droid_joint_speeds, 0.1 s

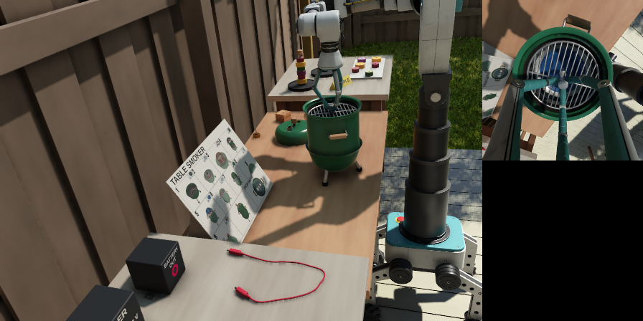R joints 85 10 -88 106 -95 94 95, 342 105 999, 1 -2 -100, -100 -2 -1, 16, tips 0 -14 198, 13 8 199, -12 8 198. Torso joints 421. Base. Camera 124 1516 1578, 35 -81 -47, -94 -32 -14

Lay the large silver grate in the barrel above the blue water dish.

[-0.05, 0.00, -0.04, -0.01, -0.06, -0.04, 0.00, 0.99, 0.000, 0.000, 0.000, 0.000, 0.000, 0.000, 0.000, 0.000, 0.000, 0.000, 0.000, 0.000, 0.00]
